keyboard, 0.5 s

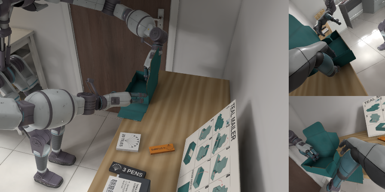R -72 720 942, 24 55 80, 97 -13 -20, 119, tips 22 -25 146, 30 148 142, 6 121 155. L 43 764 1182, 0 100 0, 26 0 97, 5, tips 22 -47 152, 30 -72 153, 6 -73 153. Base. Camera 1593, 1 60 80, 100 -2 0

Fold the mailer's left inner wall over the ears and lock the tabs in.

R> a14 r20 w21 k15 e4 l12 x1 thumb 0 8 4 index -1 -7 5 middle 0 -4 0 L> x5
